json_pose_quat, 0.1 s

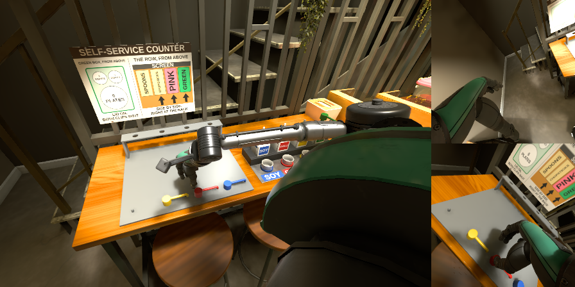R 408 -288 87, -1 0 -100, 98 -20 -1, 38, tips 15 20 125, 24 73 126, 7 73 125, -10 40 66, -22 39 60. L 326 375 537, 0 0 -100, -100 0 0, 96, tips 15 12 123, 21 -106 124, 4 -106 125, -13 -107 122, -28 -104 102. Base. Head -45 36. Camera 67 -62 524, 57 -57 -59, -71 -71 1
{"right": {"position": [0.408, -0.288, 0.087], "rotation": [0.005, -0.773, -0.634, 0.004], "gripper": 0.038, "thumb": [0.015, 0.020, 0.125], "index": [0.024, 0.073, 0.126], "middle": [0.007, 0.073, 0.125], "ring": [-0.010, 0.040, 0.066], "little": [-0.022, 0.039, 0.060]}, "left": {"position": [0.326, 0.375, 0.537], "rotation": [0.000, 0.707, -0.708, -0.001], "gripper": 0.096, "thumb": [0.015, 0.012, 0.123], "index": [0.021, -0.106, 0.124], "middle": [0.004, -0.106, 0.125], "ring": [-0.013, -0.107, 0.122], "little": [-0.028, -0.104, 0.102]}, "base": [0.000, 0.000, 0.000], "head": [-0.785, 0.627]}

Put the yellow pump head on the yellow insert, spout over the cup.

{"right": {"position": [0.429, -0.240, 0.072], "rotation": [0.004, -0.736, -0.677, 0.004], "thumb": [0.015, 0.021, 0.125], "middle": [0.007, 0.073, 0.126], "little": [-0.021, 0.039, 0.060]}, "left": {"position": [0.325, 0.375, 0.537]}}
